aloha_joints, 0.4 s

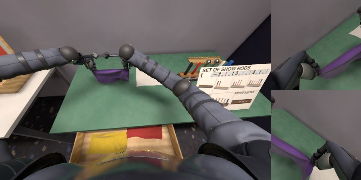R joints 62 6 -59 86 22 -91 57, 620 38 960, 8 3 -100, 100 2 8, 0, tips 15 37 125, 22 48 125, 5 48 126, -13 47 122, -27 49 109. L joints 101 54 -110 103 56 -53 66, 616 251 961, 8 -3 -100, -100 -3 -8, 0, tips 15 -36 126, 21 -49 125, 4 -49 126, -13 -47 121, -27 -49 110. Torso joints 678. Base. Head -3 54. Camera 123 -4 1380, 58 -3 -81, -5 -100 0
[1.762, 0.938, -1.921, 1.801, 0.984, -0.931, 1.157, 0.00, 0.015, -0.036, 0.126, 0.021, -0.049, 0.125, 0.004, -0.049, 0.126, -0.013, -0.047, 0.121, -0.027, -0.049, 0.110, 1.087, 0.104, -1.021, 1.508, 0.382, -1.584, 1.003, 0.00, 0.015, 0.037, 0.125, 0.022, 0.048, 0.125, 0.005, 0.048, 0.126, -0.013, 0.047, 0.122, -0.027, 0.049, 0.109, 0.678, 0.000, 0.000, 0.000, -0.053, 0.947]

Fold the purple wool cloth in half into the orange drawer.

[1.765, 0.944, -1.920, 1.813, 0.980, -0.935, 1.161, 0.00, 0.018, -0.063, 0.115, 0.020, -0.036, 0.119, 0.005, -0.041, 0.122, -0.013, -0.047, 0.121, -0.027, -0.049, 0.110, 1.086, 0.107, -1.021, 1.520, 0.380, -1.590, 1.006, 0.00, 0.018, 0.062, 0.116, 0.019, 0.037, 0.120, 0.004, 0.041, 0.122, -0.013, 0.047, 0.122, -0.027, 0.049, 0.109, 0.678, -0.044, 0.000, 0.000, -0.053, 0.947]
